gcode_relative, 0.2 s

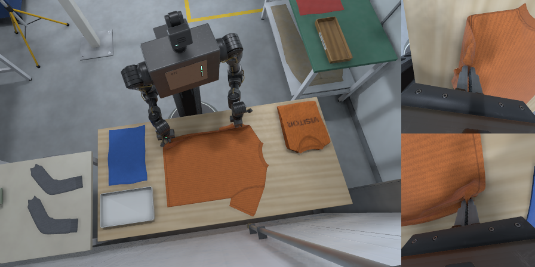R 267 -229 63, 10 -2 -100, -19 -98 0, 3. L 330 232 99, 13 -3 -99, 97 -19 13, 5. Base. Camera 807 -106 1590, -32 6 -95, 32 95 -5

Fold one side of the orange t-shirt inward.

T1 G91 G1 X11.2 Y-2.1 Z4.4 A-0.1 B-0.6 C0.0 S0.5
T2 G91 G1 X20.4 Y-3.6 Z6.4 A-0.1 B-0.7 C0.0 S6.1
